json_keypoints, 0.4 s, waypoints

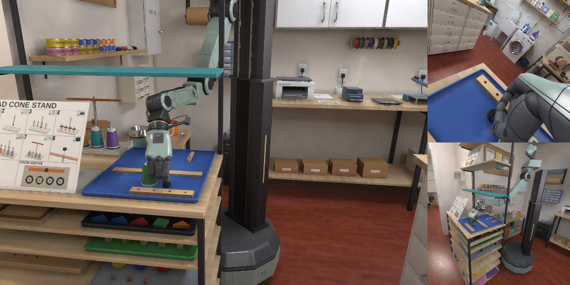R 650 430 887, 0 0 -100, 53 85 0, 0, tips 22 47 128, 25 63 130, 9 53 82, -13 49 74. Base. Camera 1096 1293 1327, -57 -76 -31, -80 60 0
{"arm": {"points": [649.9, 430.1, 1007.3, 644.9, 421.6, 887.3, 655.5, 438.6, 887.3], "thumb": [22.1, 46.8, 128.1], "index": [25.2, 62.5, 130.2], "middle": [8.5, 52.8, 82.3], "ring": [-13.5, 49.3, 73.7]}, "base": [0.0, 0.0, 0.000]}

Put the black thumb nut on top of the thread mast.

{"arm": {"points": [646.9, 429.4, 994.1, 642.0, 420.9, 874.0, 652.6, 437.9, 874.1], "thumb": [22.5, 49.0, 127.5], "index": [25.2, 61.2, 129.5], "middle": [8.5, 52.7, 82.2], "ring": [-13.4, 49.3, 73.6]}, "base": [0.1, 0.0, 0.000]}
